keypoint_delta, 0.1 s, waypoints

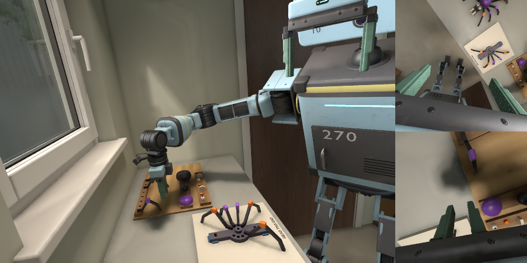R -173 411 684, 1 100 0, 4 0 100, 25. L 233 18 407, 0 100 0, -74 0 68, 110. Base. Camera 1290, -3 27 96, 99 12 0

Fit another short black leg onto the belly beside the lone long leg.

R425510541505499500493499500 L501500500499500500499500500 B500500500
